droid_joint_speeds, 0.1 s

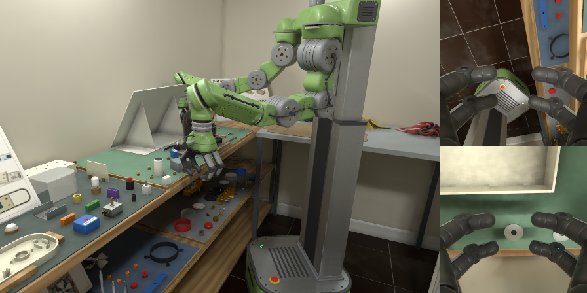R joints 32 44 14 45 133 130 42, 579 -505 856, 0 0 -100, 50 87 0, 36, tips 18 -26 131, 18 26 131, -18 26 131, -18 -26 131. L joints 26 -6 77 37 127 141 -125, 495 389 884, 1 -2 -100, 71 -71 3, 35, tips 18 26 131, 18 -25 131, -18 -26 131, -18 25 130. Torso joints 668. Base. Camera 525 1252 1248, -10 -95 -29, -100 9 2

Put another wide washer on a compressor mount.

[0.00, 0.03, -0.20, -0.02, 0.22, -0.36, 0.22, 0.71, 0.000, 0.000, 0.000, 0.000, 0.000, 0.000, 0.000, 0.000, 0.000, 0.000, 0.000, 0.000, 0.00, 0.00, 0.00, 0.00, 0.00, 0.00, 0.00, 0.72, 0.000, 0.000, 0.000, 0.000, 0.000, 0.000, 0.000, 0.000, 0.000, 0.000, 0.000, 0.000, 0.000, 0.000, 0.000, 0.00]
